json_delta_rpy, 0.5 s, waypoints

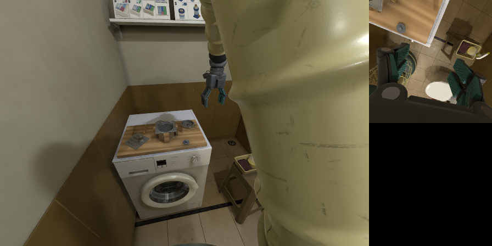R 675 -348 294, -1 -1 -100, 0 -100 1, 86. Camera 136 -25 564, 80 -24 -55, -29 -96 0

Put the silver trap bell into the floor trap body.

{"arm": {"position": {"x": 94.4, "y": 101.2, "z": -38.6}, "rotation": {"roll": 0.2, "pitch": -0.3, "yaw": 0.0}, "grip": 0.67}}
